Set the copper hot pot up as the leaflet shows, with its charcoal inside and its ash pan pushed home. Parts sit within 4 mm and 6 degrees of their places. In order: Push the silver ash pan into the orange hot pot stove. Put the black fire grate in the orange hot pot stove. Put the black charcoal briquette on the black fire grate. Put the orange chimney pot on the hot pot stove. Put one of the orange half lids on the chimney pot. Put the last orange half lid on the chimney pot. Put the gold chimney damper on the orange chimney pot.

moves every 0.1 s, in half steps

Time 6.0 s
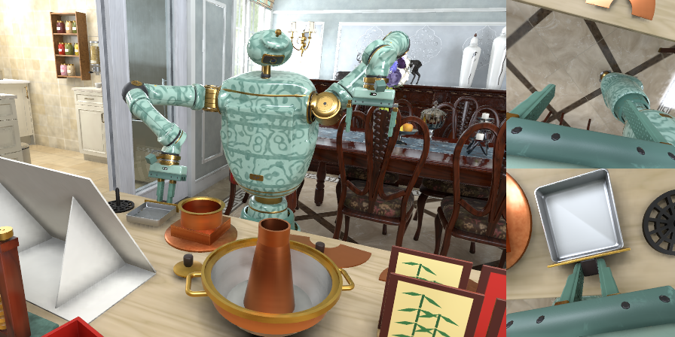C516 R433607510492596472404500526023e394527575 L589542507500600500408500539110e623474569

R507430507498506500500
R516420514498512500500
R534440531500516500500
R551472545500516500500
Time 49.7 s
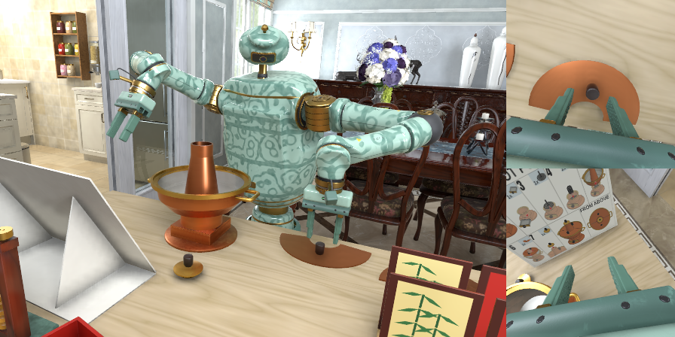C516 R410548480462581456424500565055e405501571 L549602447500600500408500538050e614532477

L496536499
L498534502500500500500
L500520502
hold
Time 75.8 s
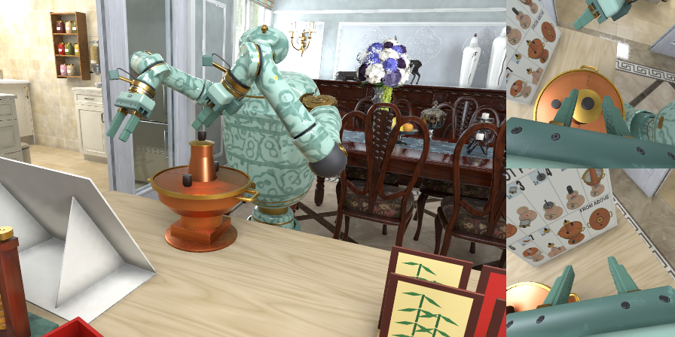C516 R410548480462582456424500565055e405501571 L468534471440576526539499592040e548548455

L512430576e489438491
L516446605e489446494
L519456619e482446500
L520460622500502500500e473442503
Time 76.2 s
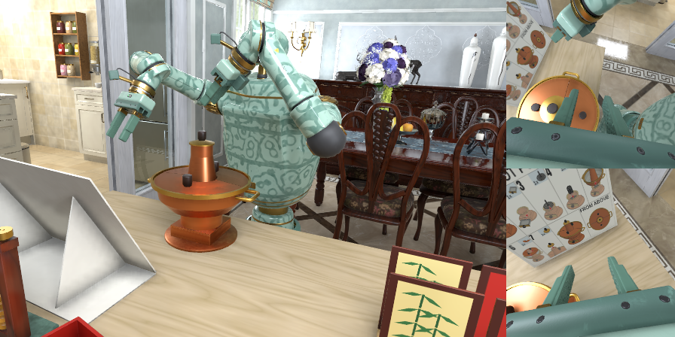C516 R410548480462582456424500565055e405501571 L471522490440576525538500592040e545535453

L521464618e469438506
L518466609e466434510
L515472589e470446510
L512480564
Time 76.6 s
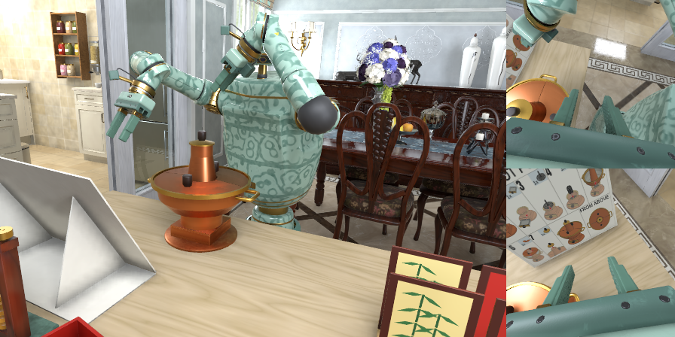C516 R410548480462582456424500565055e405501571 L475515512440576524538501592040e539522455

L505490535
hold
L502498502
hold
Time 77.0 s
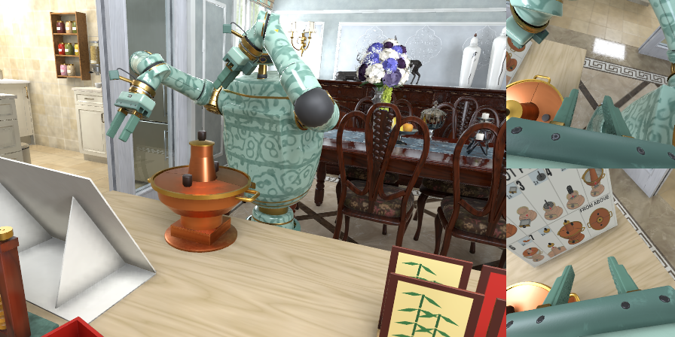C516 R410548480462582456424500565055e405501571 L476514517440576525539500592040e537519456

hold
hold
hold
hold
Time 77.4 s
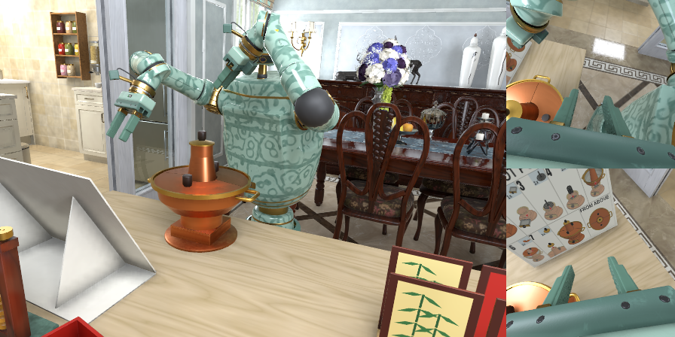C516 R410548480462582456424500565055e405501571 L476514517440576525539500592040e537519456

hold
hold
hold
hold
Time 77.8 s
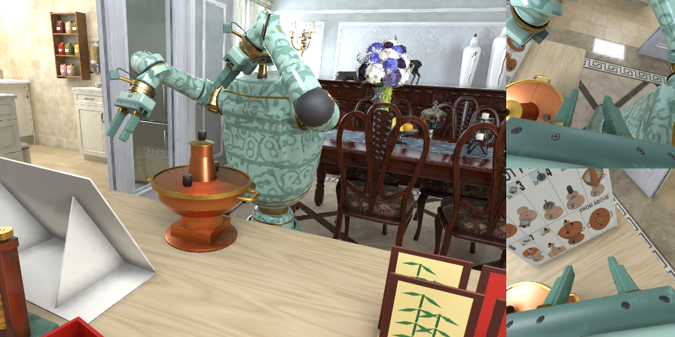C516 R410548480462582456424500565055e405501571 L476514517440576525539500592040e537519456

done
